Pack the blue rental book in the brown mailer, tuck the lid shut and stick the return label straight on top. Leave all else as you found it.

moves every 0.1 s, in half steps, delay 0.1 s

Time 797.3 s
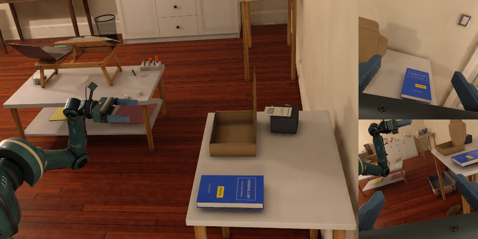C530 R405711457526507596596505474110e336758404 L439682589599507485485496401110e366747623

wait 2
B500502500
B501504501
B502506501
B502508501
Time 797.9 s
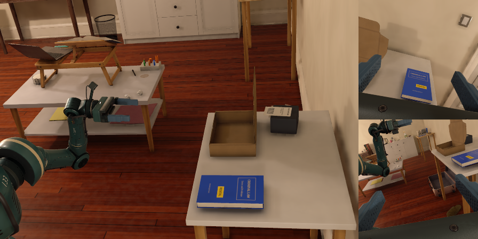C530 R406711458525507596597505474110e337758406 L440682591599507485485496401110e367747625

B502510501
B503512502
B504514502
B504516502
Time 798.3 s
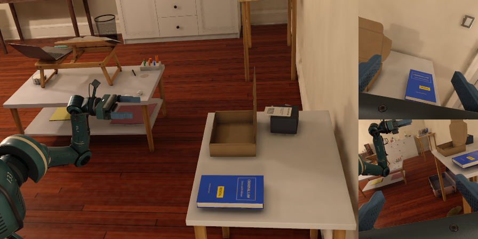C530 R409711463525507597597505475110e340758410 L442682596599507485486496401110e369747630

B504518503
B504519503
B505521503
B506522503
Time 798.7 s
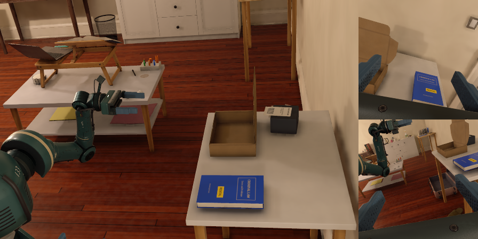C530 R414711472524507597597505476110e345758418 L446682605599507486486496401110e372747638

B506524504
B506526504
B506527504
B507529504
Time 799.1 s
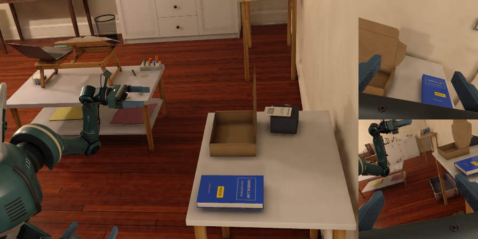C530 R420711483523507597597505477110e352758429 L451682616599507487488496401110e377747649

B507530505
B508531505
B508532505
B508534505
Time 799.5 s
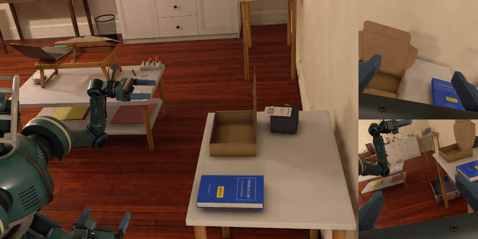C530 R428711497521507597597505478110e361758442 L456682631599507489489496401110e382747662

B508535505
B509536505
B509536505
B509537505
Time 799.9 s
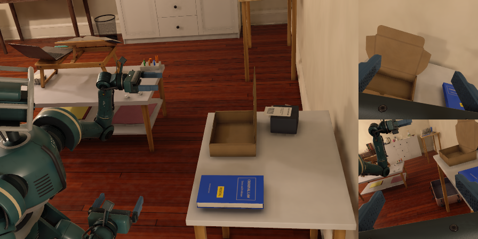C530 R436711513520507598598505480110e370758457 L463682647599507490491496401110e388747677

B509538506
B509538506
B509539506
B509539506
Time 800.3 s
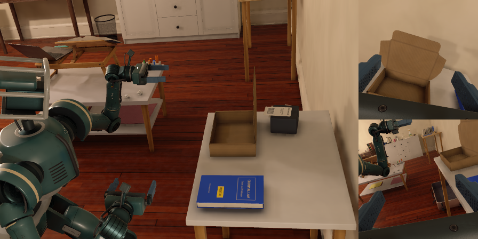C530 R445711530518507598598505482110e380758473 L469682665599507492492496400110e393747694

B510540506
B510540506
B510540506
B509539506
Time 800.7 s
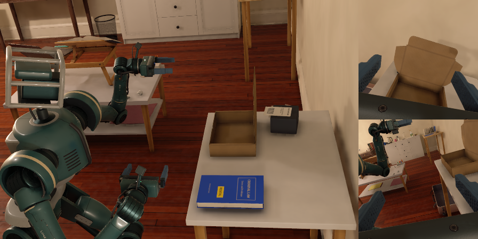C530 R454711549516507598598505483110e389758490 L475682684600507494494496400110e399747711

B509539505
B509540505
B510540506
B510539506
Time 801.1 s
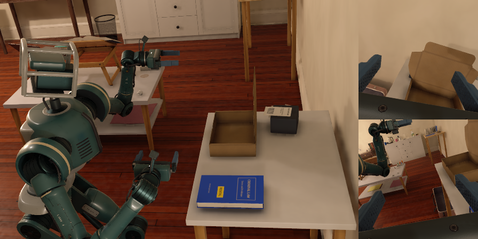C530 R462711567514507599599505485110e399758507 L481682703600507496496496400110e405747728

B509538506
B509537506
B509537506
B509536505
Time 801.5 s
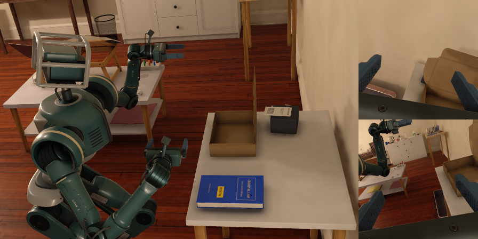C530 R470711585513507599599505487110e408758524 L486682721600507498498496400110e409747745

B508535505
B508534505
B508533505
B508533505
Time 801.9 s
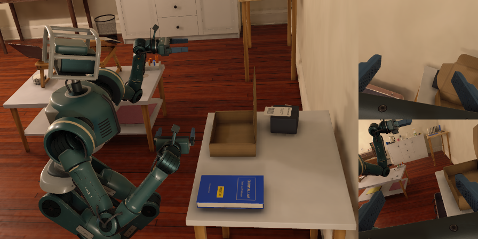C530 R476711601511507599599505488110e415758539 L491682737600507499499496400110e414747760

B507531505
B507530504
B507528504
B507527504
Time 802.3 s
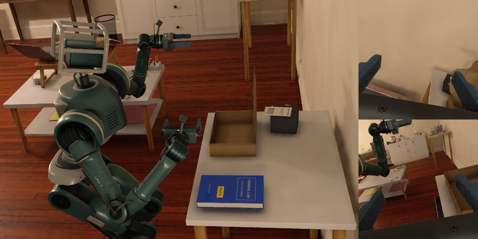C530 R482711615510507599599505490110e422758552 L494682751600507501501496400110e417747774

B506525504
B505524503
B505522503
B505520503
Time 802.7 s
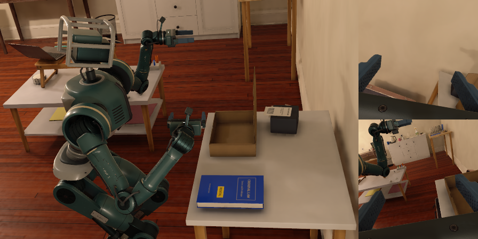C530 R486711627509507599599505491110e427758563 L497682763600507502502496400110e419747784

B505518503
B504517503
B504515502
B503514502
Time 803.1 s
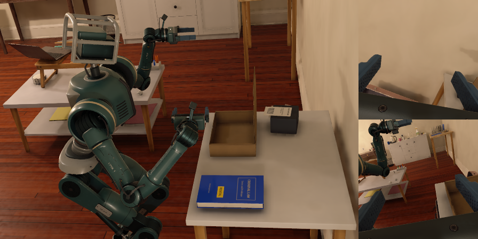C530 R489711635508507599600505492110e430758571 L499682771600507502503496400110e421747792

B503512502
B502509501
B502507501
B501505501
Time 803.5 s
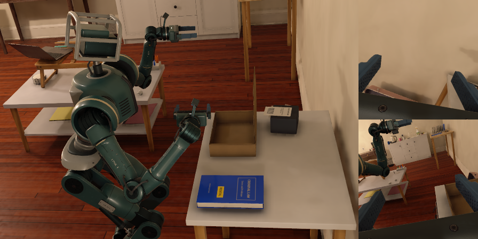C530 R491711639507507599600505492110e432758575 L500682776600507503503496400110e422747796

B501504501
hold
hold
hold
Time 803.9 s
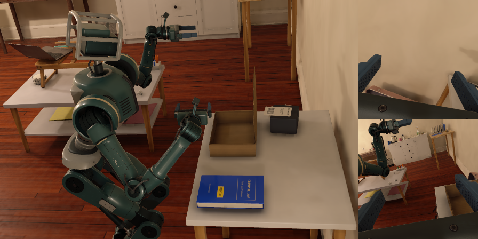C530 R491711641507507599600505492110e433758576 L500682777600507503503496400110e422747797

hold
hold
R496508478505508510495 L508502481484506505495
R492518451508518523487 L517504461465512509489
R490526429513528533500 L520504445455514514500
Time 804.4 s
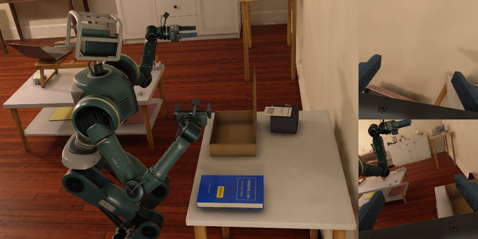C530 R491712637511505599599511488101e427759574 L502682774600510499500487401106e425745798

R487530417517534537492 L523504440451516516491
R487534413519536540500 L521506433450518518500
R489534417521536540493e402516492 L520508429448518520493
R488532421523534540500e409514503 L516510423450518522500e517470507
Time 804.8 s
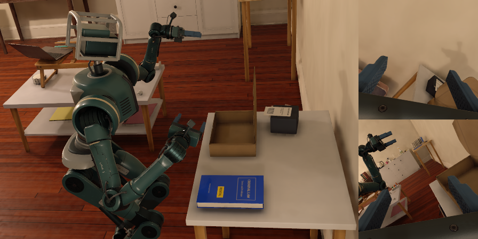C530 R488719619536500593585541467085e404763569 L506684761596519482493451413088e430738800

R490534425523534538492e413510505 L514512419452518524493e517472507
R492534429525536536500e417506509 L511516413452518526500e524476502
R491534431525538536492e421506516 L509518408454520528492
R491534433525538534500 L506520404455520531500
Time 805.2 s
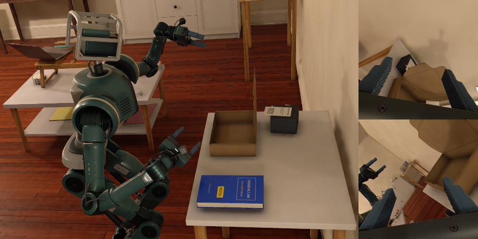C530 R486727602561497579558570458070e385765571 L509687742588527461496422438074e435732801

R491536437528538532493 L502522400457520533493
R491538439530540530500 L498526394461522537500
R491538441530542528493 L493528389465522539496
R492538443528542526500 L485532386469520542500
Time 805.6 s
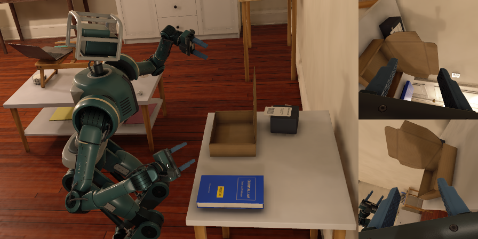C530 R483735588582500557526589462055e370764577 L510693720572533439513407465059e448732794

R492540445528542524495 L475536386472520544500
R492542449528544522500 L466538391478520544500
R490542453528546520500e450482520 L462536403483518543500
R487542459527548518500e458490527 L468528427489514533500
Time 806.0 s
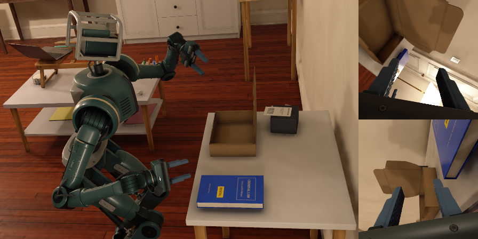C530 R481744576596507527498598479047e358761581 L504701696550540423540411479059e460736782

R487540465525548516500e476514550 L478518452492510521500
R488532473521542512500e499536568 L490508477
R490524479517534509500e514544571
R493516487510518505500e512528545 L500500500500500500500
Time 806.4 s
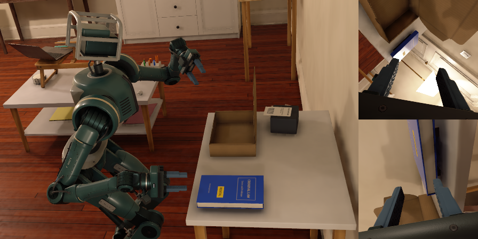C530 R478752569599516496484599499047e356767594 L500704687540543419551416481059e462738778

Re507510517
hold
hold
R516506497
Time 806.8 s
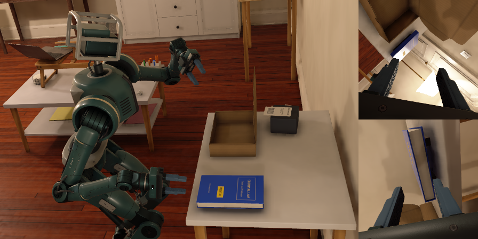C530 R478753568598517491483599503047e357768597 L500704687540543419551416481059e462738777

R535514493500500500497e533516489
R547518490e543518485
R551518488500500498500e547518488
R547514490498502496500e543516489
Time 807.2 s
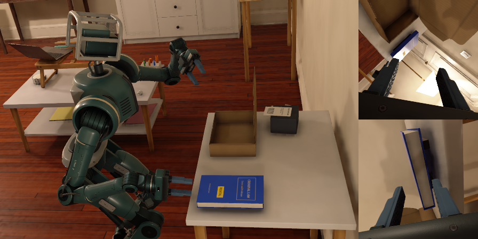C530 R486756566598516492484599503044e366772594 L500704687540543419551416481059e462738778

R541508491498502494500e537512491
R537502493499500492500e531508492
R533498495499500488500
R528498496499500488500
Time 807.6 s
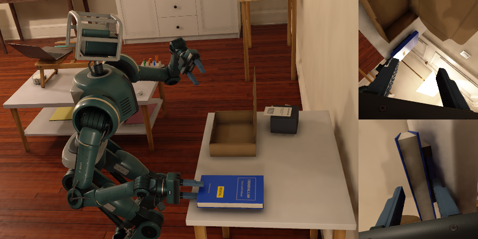C530 R495757564599511491489599502044e373774592 L500704687540543419551416481059e462738778

R524498496499500490500
R514498497498500494500
hold
R500500500
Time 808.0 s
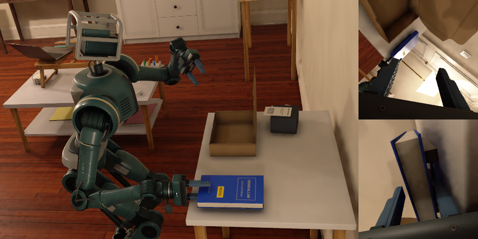C530 R499757564599504491496600501044e375774591 L500704687540543419551416481059e462738778

R500500500500500500468
hold
hold
hold
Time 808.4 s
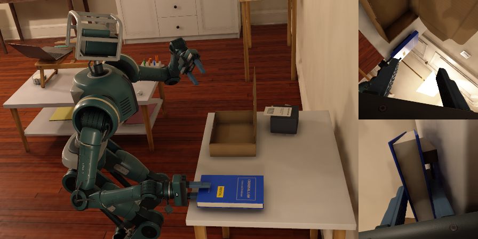C530 R499757564599504491496600501026e375774591 L500704687540543419551416481059e462738778

hold
hold
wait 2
R494476502500500496500
R488448503499498490500
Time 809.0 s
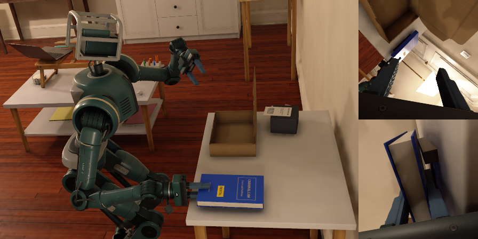C530 R499757564599504491496600501026e375774591 L500704687540543419551416481059e462738778

R475416512501486484500e470466449
R464404525505474484500e447434412
R463414539509466493500e451422410
R472426550512460497500e473438436
